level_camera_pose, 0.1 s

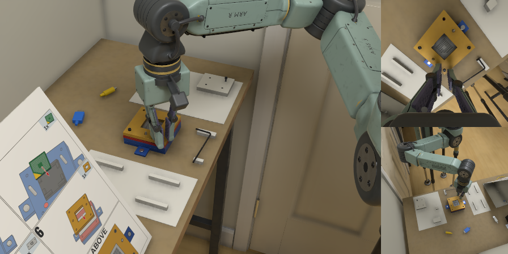R -39 547 628, 0 100 0, 91 0 42, 13. Base. Camera 594, 2 64 76, 100 -3 0
R490637407500600500591500542013 B500500500

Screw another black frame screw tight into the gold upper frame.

R491637408500600500556500583013
